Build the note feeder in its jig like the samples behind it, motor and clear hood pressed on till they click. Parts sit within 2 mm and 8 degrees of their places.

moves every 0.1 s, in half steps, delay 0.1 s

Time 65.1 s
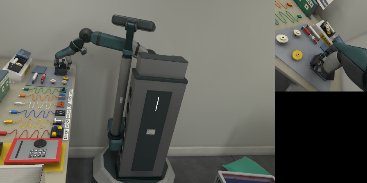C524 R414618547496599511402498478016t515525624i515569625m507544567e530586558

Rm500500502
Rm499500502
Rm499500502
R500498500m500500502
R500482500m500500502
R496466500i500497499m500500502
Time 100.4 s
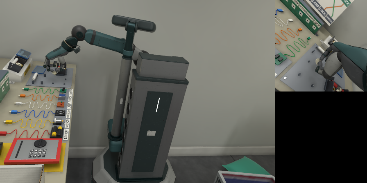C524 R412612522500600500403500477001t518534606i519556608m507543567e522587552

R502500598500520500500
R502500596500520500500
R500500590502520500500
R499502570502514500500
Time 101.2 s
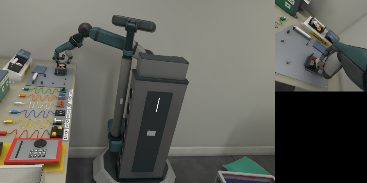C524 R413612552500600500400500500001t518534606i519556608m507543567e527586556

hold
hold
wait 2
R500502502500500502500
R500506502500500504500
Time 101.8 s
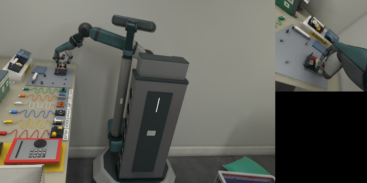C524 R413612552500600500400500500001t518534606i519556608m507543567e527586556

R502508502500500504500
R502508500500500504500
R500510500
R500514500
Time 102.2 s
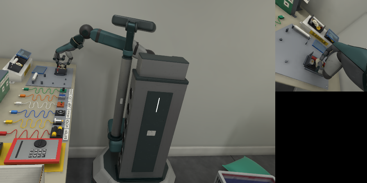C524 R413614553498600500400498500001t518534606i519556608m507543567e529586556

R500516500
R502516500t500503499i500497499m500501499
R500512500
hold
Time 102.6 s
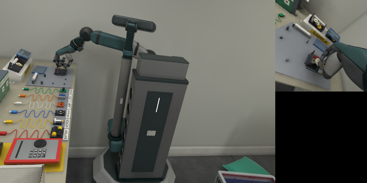C524 R413617552497600500400497500000t517535606i519556608m507544567e530586556

Rt501503499
hold
hold
Rt500501499i500498499
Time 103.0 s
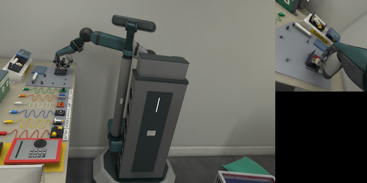C524 R413618553497600500400497500000t517535606i519556608m507544566e530586556

Rt499500500i500499500
Rt500498500i500502500
Rt500495500i499505500
Rt501494500i499508500m500500502
Rt500498500m500499505
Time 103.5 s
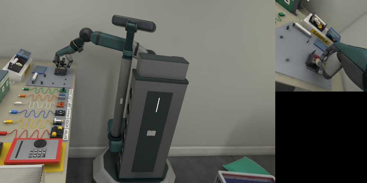C524 R413618552497600500400497500002t517533606i519557608m507544566e530586556

Rt501500500m499500505
Rm499500505
hold
Rm500500502
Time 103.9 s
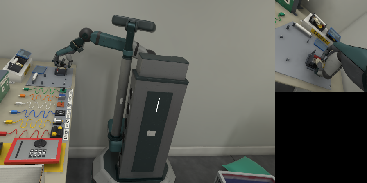C524 R413618552497600500400497500009t517530606i518564608m506544572e530586556

hold
Rm500500501
hold
R500492500
R498478500
R478474498502496498500
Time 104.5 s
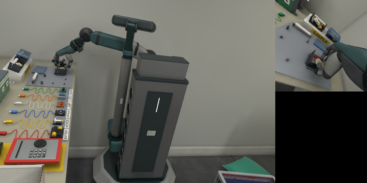C524 R413617552497600500400497500009t518530606i518564608m506544574e530586556

R448482497506490496500
R424490497510486496500
R414492498512484496500
R414492496512484496500
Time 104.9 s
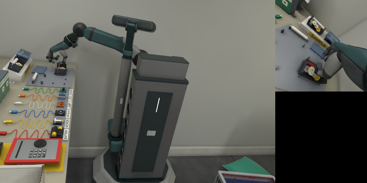C524 R403613552500600504400500494009t518530606i518564608m506544574e517588556

R418494496510484496500
R432496495508486498500
R452498497506490498500
R474498498
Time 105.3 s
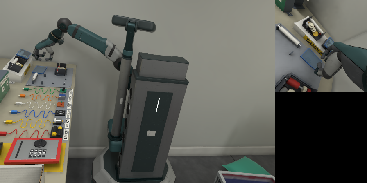C524 R386612552502599512402504483009t518530606i518564608m506544574e492598555

R490500500502498500500
hold
hold
hold
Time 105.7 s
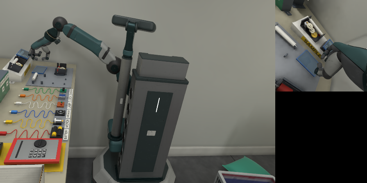C524 R383611552502599514402505480009t518530606i518564608m506544574e486603555

B496500500
B484500500
B468500500
B455500500
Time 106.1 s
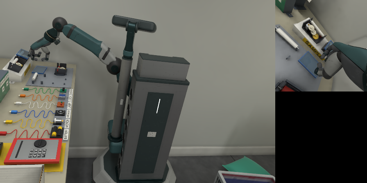C524 R383611550502599514402505480009t518530606i518564608m506544574e486603552

B449500500
B448500500
B454500500
B467500500
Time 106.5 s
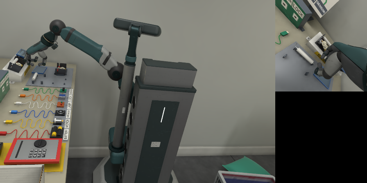C524 R387611526502599514402505480009t518530606i518564608m506544574e490603532

R500500502 B483500500
hold
hold
hold
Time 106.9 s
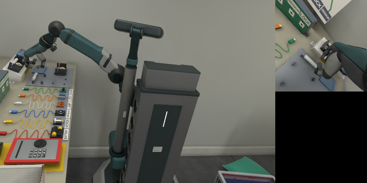C524 R388611520502599514402505480009t518530606i518564608m506544574e491603523

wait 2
Rt500500501
Rt500497505i498505507
Rt500484516i497520516
Rt502469517i497533515
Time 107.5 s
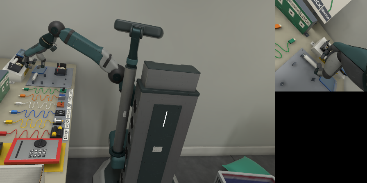C524 R388611520502599514402505480013t518528610i516568614m506544574e491603523

Rt501465510i500532506
Rt498474501
Rt496488498i501508498
Rt497495499
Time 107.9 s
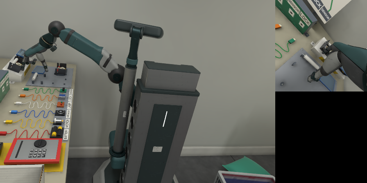C524 R388611520502599514402505480068t517490624i515604624m506544574e491603523

hold
hold
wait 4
Rt500503501i500498501
R500502500t500514502i500482502
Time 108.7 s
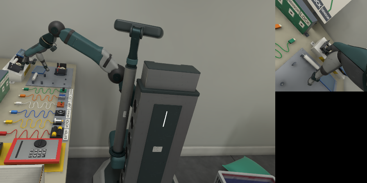C524 R388611520502599514402505480072t515487623i515606623m506544574e491603523

R500504500t500513501
R502504500t500512500i500487500
R502504500t500509500i500490500
R500504500t500512500i500488500
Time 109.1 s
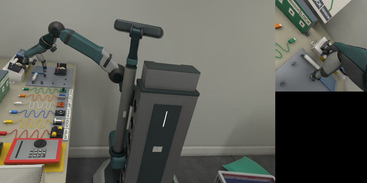C524 R388612520502599514402505480051t516500625i515589626m506544574e492602523

R500506498t500512500i500488500
R500506498t500510500i500488500
R500504500t500509500i500489500
R500504500t500509500i500494500
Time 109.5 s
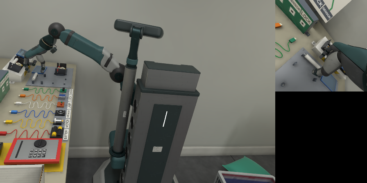C524 R389613520502599514402505480028t515515625i515574626m506544574e493601523

R502504500500498500500t500510500i500496500
R502506500t500502499i500494499
R500506500t500504500i500498500
R500504500t500503499i500497499
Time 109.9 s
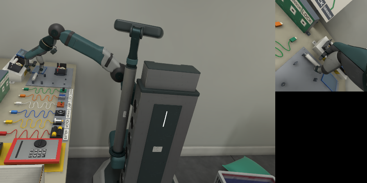C524 R389615520502599514402505480015t515525625i515566626m506544574e494601523

R500506500500500500500t500507499i501494499m500500498
R502506500t500501500i500501500m500500501
R500508500m500500501
R500514498
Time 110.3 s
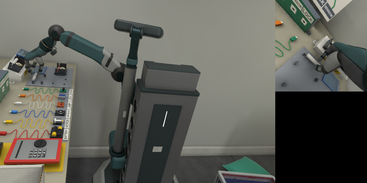C524 R389616520502599514402505480008t516529624i516561625m506544573e495600523

R500520498
R502512500
hold
R500500500
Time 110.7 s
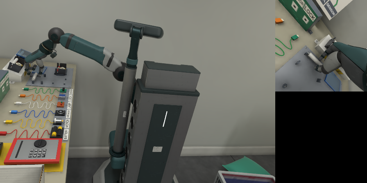C524 R389619519502599514402505480011t515528624i516565625m506544574e497599523

Rt500505500i500496500
hold
Rt500505500i500496500
Rt499504500i500495500
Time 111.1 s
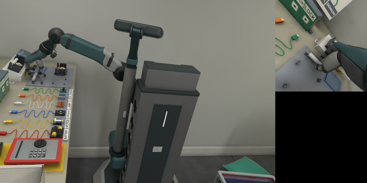C524 R389619519502599514402505480006t516532624i516562625m506544574e497599523

Rt499504500i500495500
Rt499500500i500498500
Rt501504498i501496498m500500499
Rt501508497i501492497m500500497
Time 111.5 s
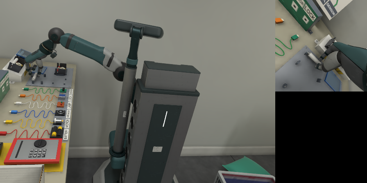C524 R389619519502599514402505480003t515533625i516559626m506544574e497599523

Rt501511497i501491497
Rm500500497
Ri502491497m500500497
Rm500500497
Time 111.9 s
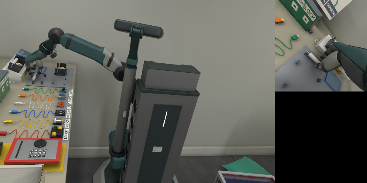C524 R389619519502599514402505480002t515535624i516559625m506544571e497599523

Rm500500497
R500498500
R500486500m500500497
R502472502
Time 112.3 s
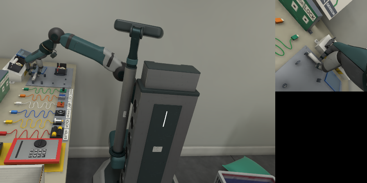C524 R389619519502599514402505480002t515535624i517558625m506544568e497599523

R516462516502500494500m500500497
R531460533504500488500
R545474553506500480500t502509497m500501497
R557492565506500474500
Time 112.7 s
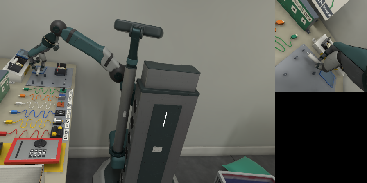C524 R393611524508598516403511480002t515535624i517558625m506544564e493602524

R561500569506500474500
R557500567504500476500
R545502553502500480500
R529502535502500486500
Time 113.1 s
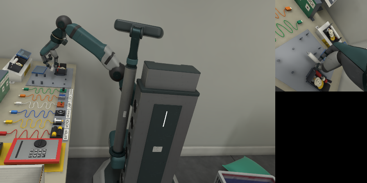C524 R406610538525595519406529481002t516535624i517558625m506545563e492603529

R516500518
R506502508
R502500504500500498500
hold
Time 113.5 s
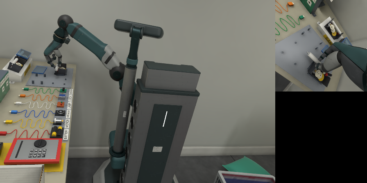C524 R409611541529594520407533481002t516535624i517558625m506545563e492603530

hold
B501500500
R500500500 B509500500
B522500500
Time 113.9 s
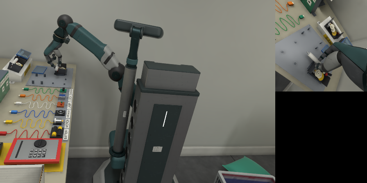C524 R409611541530593520408533481002t516535624i517558625m506545563e491604531

B532500499
B530500499
B517500500
hold
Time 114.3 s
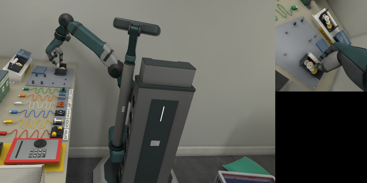C524 R407611554530593519408533481002t516535624i517558625m506545563e489604542

hold
hold
hold
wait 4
R498504512500502500500
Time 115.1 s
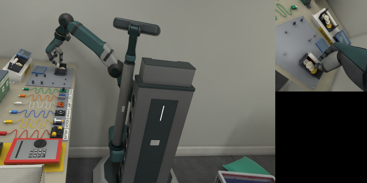C524 R407611553530593520408533481002t516535624i517558625m506545563e489604543

R496508522
R496516518500502500500
R498522506
R500522502
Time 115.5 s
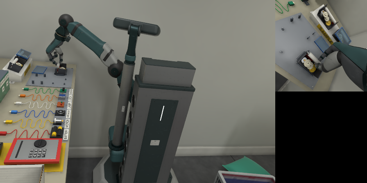C524 R406612556530593520408534482002t516535624i517558625m506545563e489603544

R500520500
hold
hold
R502500500
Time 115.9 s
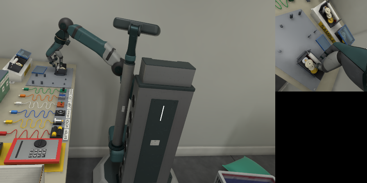C524 R406617557530593519408534482002t516535624i517558625m506545563e493600543

hold
hold
hold
Rt501505499i500495499
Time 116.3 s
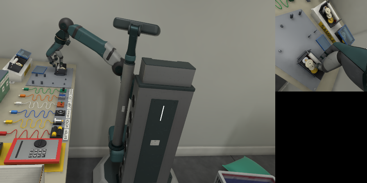C524 R406617557530593519407533482002t516535624i517558625m506545563e494600543

Rt500501500i500499500
Rt500498500i500502500
Rt500497500i500503500
R500500500
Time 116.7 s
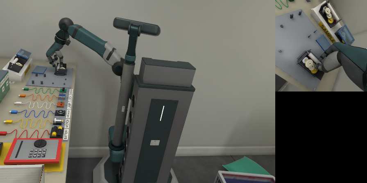C524 R406617557530593519407533482005t516533624i516560626m506545563e494600543

hold
Rm500499505
Ri499501500m500499504
Rm500499507
hold
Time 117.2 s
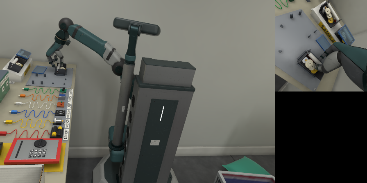C524 R406617557530593519407533482007t516531624i516563626m506544566e494600543

Rm500501504
Rm500500502
Rm500500502
R500492500m500500502
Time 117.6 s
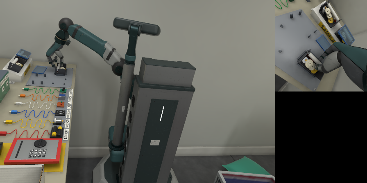C524 R406617557530593519407533482007t516531624i515563626m506544571e494600543

R500476500m500500502
R490470496500502504500t500488500i500511499
R474472490498506512500t500476500i500523499m500500501
R458482487496510520500t500477500i500522500
